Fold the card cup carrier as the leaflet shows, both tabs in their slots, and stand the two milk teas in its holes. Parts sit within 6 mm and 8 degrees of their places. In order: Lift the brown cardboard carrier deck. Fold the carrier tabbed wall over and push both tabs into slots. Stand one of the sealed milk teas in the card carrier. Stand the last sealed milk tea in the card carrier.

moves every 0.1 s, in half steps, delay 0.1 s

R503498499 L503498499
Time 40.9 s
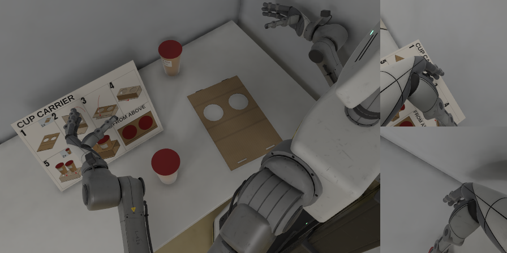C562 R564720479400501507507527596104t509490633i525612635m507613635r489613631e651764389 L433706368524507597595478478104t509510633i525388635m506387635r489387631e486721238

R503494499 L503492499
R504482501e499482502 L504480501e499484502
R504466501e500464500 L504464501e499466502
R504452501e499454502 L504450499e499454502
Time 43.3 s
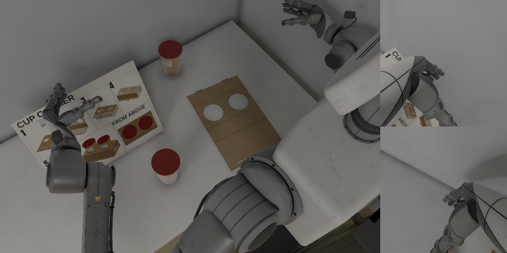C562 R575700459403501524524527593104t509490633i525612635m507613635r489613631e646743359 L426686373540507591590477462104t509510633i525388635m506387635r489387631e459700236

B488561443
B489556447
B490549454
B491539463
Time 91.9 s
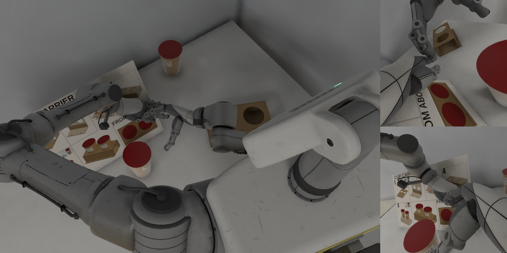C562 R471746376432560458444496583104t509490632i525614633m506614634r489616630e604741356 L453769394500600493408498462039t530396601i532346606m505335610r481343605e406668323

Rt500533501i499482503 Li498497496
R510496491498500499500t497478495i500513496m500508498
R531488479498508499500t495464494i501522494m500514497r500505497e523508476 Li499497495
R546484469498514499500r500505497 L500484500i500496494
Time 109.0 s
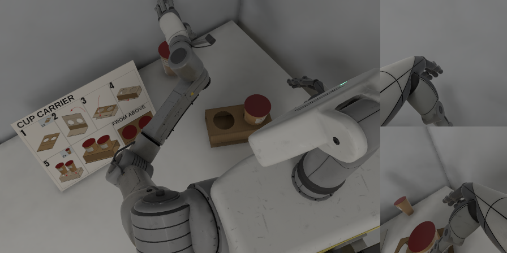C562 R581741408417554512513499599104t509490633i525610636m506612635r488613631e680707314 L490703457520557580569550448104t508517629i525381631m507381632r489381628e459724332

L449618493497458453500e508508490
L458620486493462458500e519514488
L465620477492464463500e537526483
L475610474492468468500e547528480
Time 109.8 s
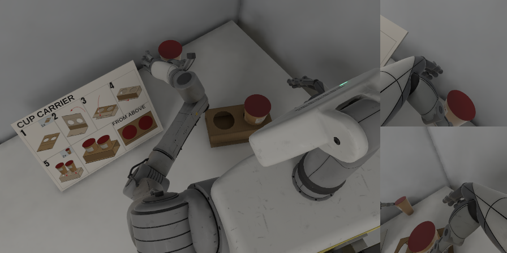C562 R581741408417554512513499599104t509490633i525610636m506612635r488613631e680707314 L475747452508553584599501489104t508517629i525381631m507381632r489381628e470732325

L499498497
hold
hold
hold
L495496496
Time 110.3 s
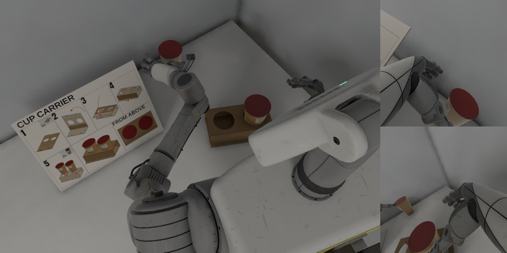C562 R581741408417554512513499599104t509490633i525610636m506612635r488613631e680707314 L475748452508554584599500490104t508517629i525381631m507381632r489381628e470732325

hold
hold
hold
L502524524t500498501i500503501m500503501r500502501
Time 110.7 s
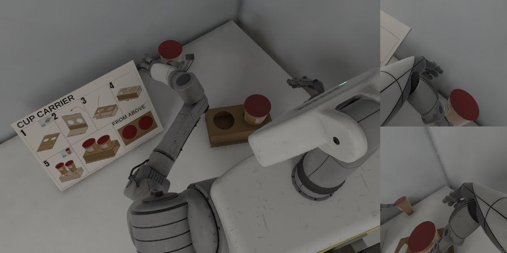C562 R581741408417554512513499599104t509490633i525610636m506612635r488613631e680707314 L475748452508554584599500490104t508517629i525381631m507381632r489381628e470732325

L506548549501500498500t500496501i500504501m500502500
L508548558t500487504i500508503m500504501
L505538553t500499501i500500501m500501501
L505532548t499494502i500502501m500502501
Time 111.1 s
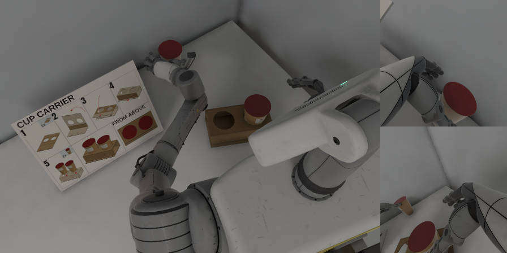C562 R581741408417554512513499599104t509490633i525610636m506612635r488613631e680707314 L476756462509554584600500490104t509509632i525387633m507384633r489382629e474729332

L504526544t499506498i500497499m500499500
L502514526t500504499m500499500
hold
hold
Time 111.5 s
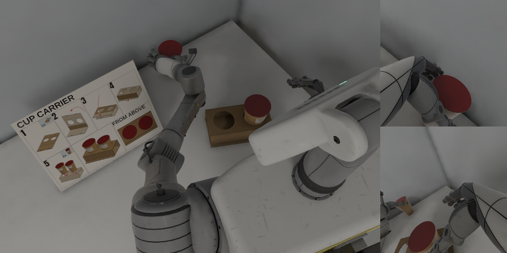C562 R581741408417554512513499599104t509490633i525610636m506612635r488613631e680707314 L477762470509554584599500490104t508513631i525384633m507383633r489383629e479723341

hold
Lt500498501i500502501m500502501r500501501
Lt501495502i500506502m500505502r500504503
Lt501491503i500509503m500509502r500508502
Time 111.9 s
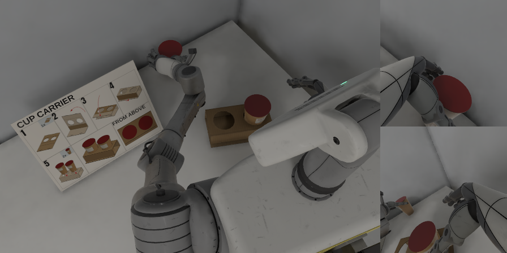C562 R581741408417554512513499599104t509490633i525610636m506612635r488613631e680707314 L477761469509554584599500490104t508514631i525385633m507384634r489383629e479723341

Lt502489502i500510502m500510501r500510501
Li500509500m500511500r500511500
Li500509500m500511500r500511500
L499498497t500498500i500509500m500511500r500511500
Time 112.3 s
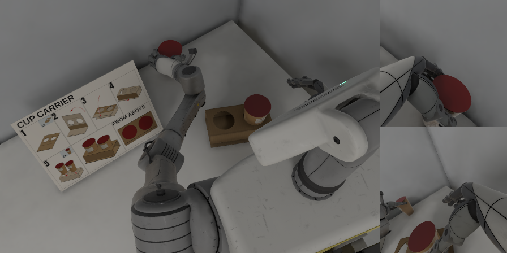C562 R581741408417554512513499599104t509490633i525610636m506612635r488613631e680707314 L477761470509554584599500490088t510502634i525397635m507397635r489395631e479723341

Lt501496500i500510500m500511500r500511500
Lt501493500i500511500m500511500r500510500
Lt500499500i500499500m500502500r500506500
Lt501482501i499507500m500502499r500502500
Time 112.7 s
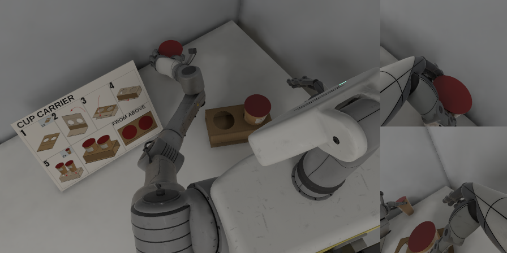C562 R581741408417554512513499599104t509490633i525610636m506612635r488613631e680707314 L477762470509554584599500490078t510501633i525405635m507408635r489409631e479723341

Lt502463499i499516500m500506499
L499496497t503451494i499525498m500512498
L499488497t503454494i499526498m500513498
L499472497t503455493i498528497m500515498r500501500
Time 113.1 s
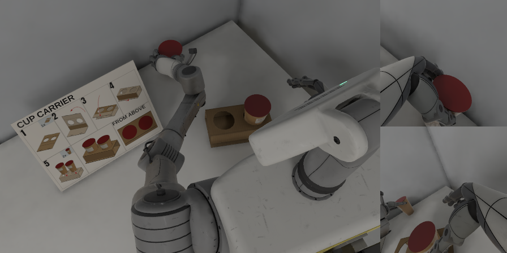C562 R581741408417554512513499599104t509490633i525610636m506612635r488613631e680707314 L477762470509554584599499490076t511497634i525403636m507406635r489410631e479723341

L499436497t503455493e485496501
L502406494t503455493e479496499
L512396479502504501500t502455493e479504488
L524410460502510501500t502455493e481516475
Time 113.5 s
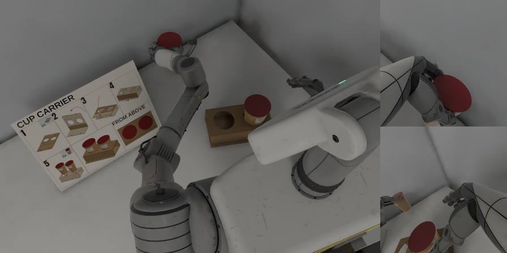C562 R581741408417554512513499599104t509490633i525610636m506612635r488613631e680707314 L477748469509554583599499490075t511496634i525403635m507406635r489411631e476723341

L542444438502516501500t502455493e484530454
L556476424502520501500t502455493e485540440
L563494416500522500500t502455493e487542432
L564496414500524500500t502455493e487536432
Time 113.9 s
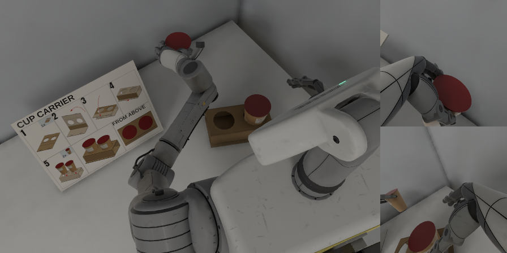C562 R581741408416554512513499599104t509490633i525610636m506612635r488613631e680707314 L487739456519554582598500478075t511496634i525403635m507406635r489411631e473729331

L564498414503524499500t502455493e487532432
L564498414503524499500t502455493e482526437
L564498414501524498500t502455493e461512448
L564496414500526500500t502455493e459506454
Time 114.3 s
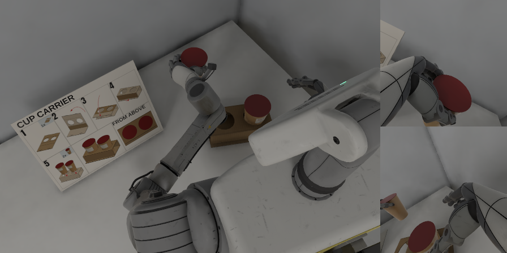C562 R581741408416554512513499599104t509490633i525610636m506612635r488613631e680707314 L501739439532554578593500462075t511496634i525403635m507406635r489411631e470736317

L564498412500526500500t502455493e483516445
L566498413500524500500t502455493e499522441
L565498415501524498500t501455493e498516444
L565498415501524498500t501455493e492510449
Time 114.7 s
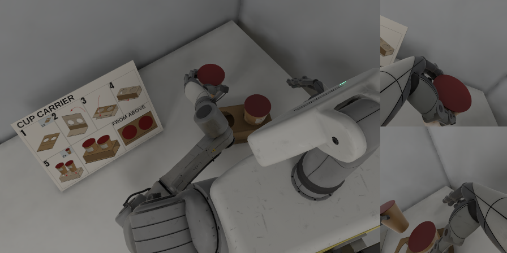C562 R581741408417554512513499599104t509490633i525610636m506612635r488613631e680707314 L515739421544554571585500447075t511496634i525403635m507406635r489411631e465739306

L560508419500524500500t501455493e490508450
L552518429500522500500t501455493e493508453
L532514456t501455493i499528497e495504471
Lt501455493
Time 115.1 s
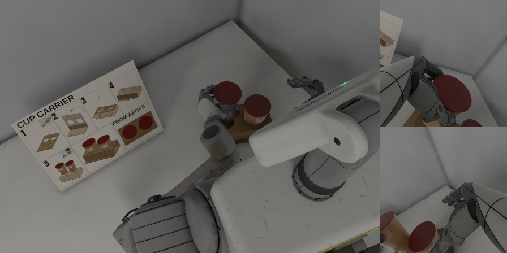C562 R581741408417554512513499599104t509490633i525610636m506612635r488613631e680707314 L527742406554555564576500435075t511497634i525404635m507406635r489411631e464741295

L501498496501502498500t501455493
Lt501455493
Lt501455493
L498498495t501455493
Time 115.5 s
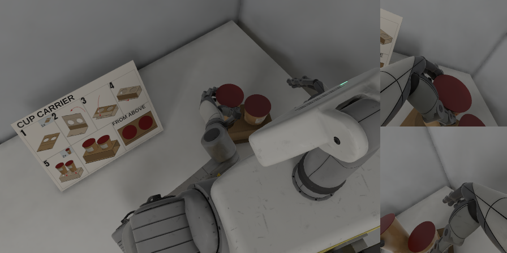C562 R581741408417554512513499599104t509490633i525610636m506612635r488613631e680707314 L528742405556554563575499434075t511496634i525404636m507406635r489411631e464741294

L498518495503500499500t501455493
L498540495503500497500t501455493
L498554495t501455493e501504479
L497556497t501455493e501504485
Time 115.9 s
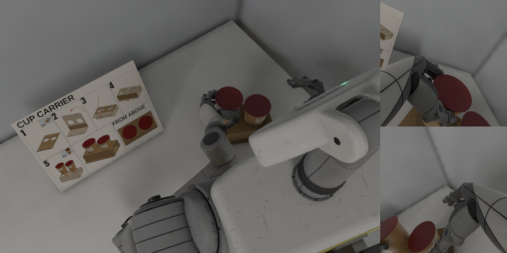C562 R581741408417554512513499599104t509490633i525610636m506612635r488613631e680707314 L528746405556552564575500434075t511496634i526404635m507406635r489411631e464742291

L500568500t503455492i497527497e506506487
L502564505t503456492e511506491
L504554508t503458493e511504493
L504544508t502459493e511504498
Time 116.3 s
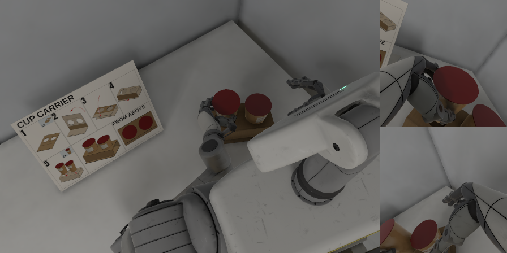C562 R581741407417554512513499599104t509490633i525610636m506612635r488613631e680707314 L527756404557552564575499434069t512492634i527405635m507408635r489411631e464742288

L504520501t502459493e506502500
Lt502459493i497525498m500511498
Lt502459493
Lt502459493
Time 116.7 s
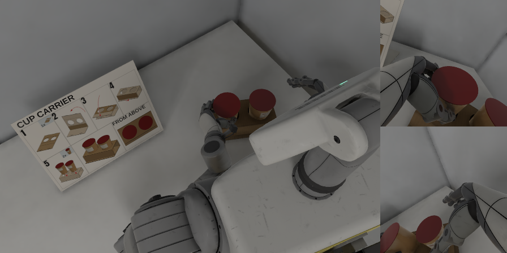C562 R581741408417554512513499599104t509490633i525610636m506612635r488613631e680707314 L528761405556553564575499434069t512492634i527405635m506409635r489411631e465743288

Lt502459492
L498498499t502459492
L500498500497500501500t502459492
L503496503492500504500t502459492
